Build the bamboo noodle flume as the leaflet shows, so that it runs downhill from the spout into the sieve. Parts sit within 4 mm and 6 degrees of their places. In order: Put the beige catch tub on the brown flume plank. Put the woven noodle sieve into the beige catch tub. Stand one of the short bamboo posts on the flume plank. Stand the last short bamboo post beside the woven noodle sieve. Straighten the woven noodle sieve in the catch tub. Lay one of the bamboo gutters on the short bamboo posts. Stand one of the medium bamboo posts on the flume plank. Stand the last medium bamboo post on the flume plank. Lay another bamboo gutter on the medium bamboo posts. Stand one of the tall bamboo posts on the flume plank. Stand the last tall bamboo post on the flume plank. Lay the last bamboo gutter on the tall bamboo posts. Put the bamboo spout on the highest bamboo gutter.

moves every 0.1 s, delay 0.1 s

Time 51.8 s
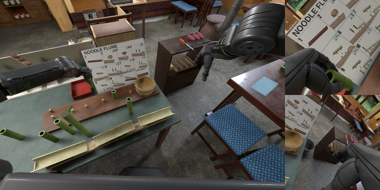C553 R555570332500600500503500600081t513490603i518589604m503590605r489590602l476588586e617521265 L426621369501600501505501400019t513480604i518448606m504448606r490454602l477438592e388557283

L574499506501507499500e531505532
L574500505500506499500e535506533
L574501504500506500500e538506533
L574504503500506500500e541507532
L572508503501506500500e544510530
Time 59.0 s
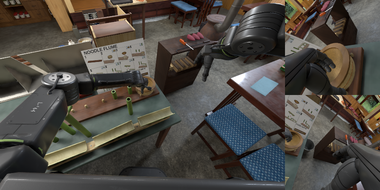C553 R555570332500600500503500600081t513490603i518589604m503590605r489590602l476588586e617521264 L502643368500600500463500407043t513491605i518434605m503435605r490434602l477433592e434573308

Lt499496500i500505500m500505500r500505500l500505500
Lt499496500i500505500m500505500r500505500l500505500
Lt500495500i500505500m500505500r500505500l500505500
Lt500495500i500505500m500505500r500505500l500505500
Lt500494500i500505500m500505500r500505500l500505500
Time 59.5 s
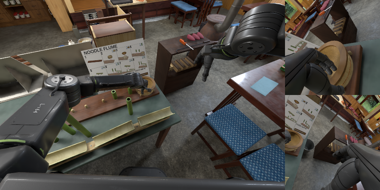C553 R555570332500600500503500600081t513490603i518589604m503590605r489590602l476588586e616521264 L502645368500600500463500407030t513485605i518442605m503442605r490441602l477440592e434574308

Lt500494500i500505500m500505500r500505500l500505500
Lt500494500i500505500m500505500r500505500l500505500
Lt500494500i500506500m500505500r500505500l500506500
Lt500499500i500501500m500505500r500505500l500506500
Lm500505500r500506500l501506500
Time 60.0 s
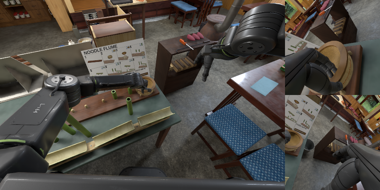C553 R555570332500600500503500600081t513490603i518589604m503590605r489590602l476588586e617521264 L502645368500600500463500407017t513478605i518448606m503450605r490449602l476448592e434574308

Lt500499499m500505500r500506500l501506500
Lt500496499i500503499m500501500
Lt501487497i500507498m500501499l500502500
Lt502479494i499510497m500503498r500503499
Lt502474491i499513496m500505497r501504498
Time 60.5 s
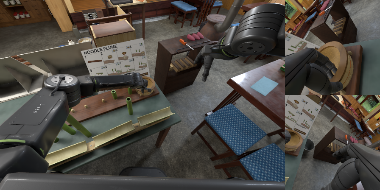C553 R555570332500600500503500600081t513490603i518589604m503590605r489590602l476588586e616521264 L502645368500600500463500407014t513478605i518448605m503453605r489454603l477455592e434574308

hold
Li500513495m501506497r501505498
Lr500504498
L498499499
L497499499m500505498
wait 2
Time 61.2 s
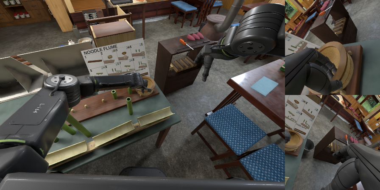C553 R555570332500600500503500600081t513490603i518589604m503590605r489590602l476588586e616521264 L502644368500600500463500407012t513476605i518449605m504454605r489454602l477455592e433573308

hold
R493508501500499500500t500501500r500499500l500499500 Lt500481494i499510497m500504498r501503499
R486519504500497500500i500499500m500499500 L499498499t500494498i500503499m500501499r500501500
R478532508500495500500 Lt500501500i500499500m500499500r500499500
R472543509500492500500l500499501e484504530 L499498499t500501500i500499500m500499500r500499500l500498500
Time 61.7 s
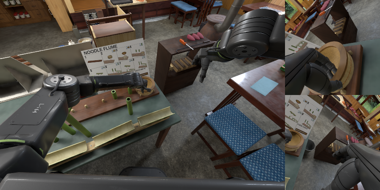C553 R552575334500600500500500600081t513491603i518588604m503589605r489589602l476587586e615522268 L502644368500600500463500407015t513478605i518448606m503453605r489454603l477455592e433573308

R468551509500490500500e480507535 L499498499t500501500i500498500m500498500r500498500l500497500
R465557506500489500500 L499496499t500502500i500498500m500497500r500497500l500496500
R464560502501488500500l500501500 L499488498t500505499i500494499m500492500r500493499l500494500
R464562498501487501500 L497479497t500508500i500490500m500487501r500488499l500488500
R465563493501487501500e478529536 L488469493t500504500i500492500l500485500e482480501
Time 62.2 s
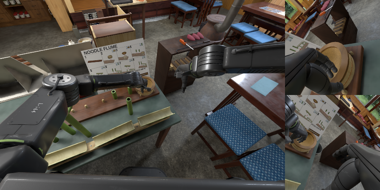C553 R539597336501600500486501599081t513491603i518588604m503589605r489589602l476586587e607527282 L502641368500600500463500407027t513483604i518442605m503445605r489446602l477447592e432572308

R466563489501487501500e479532533 L477462488m500493500r500491500
R467563483500487501500e477536531 L463460482
R468563479500487501500e480541527 L452462478t499499500
R470561475500488500500e480543524 L446465474l500499500
R473558473501488500500e484550518 L443467472
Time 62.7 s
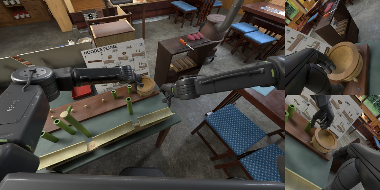C553 R527621330500600499469501595081t513491603i518588604m503589605r489589602l476586587e599540294 L488627362500600501463501407034t513484605i518437605m503438605r489437602l477436592e415562304

R477551473501490501500e489551511 L443468471
R482542476501493501500e494544506 L442468471
R489528483e495531503 L442469471
Re498516501 L442468471
R498506495500499500500 L442469471
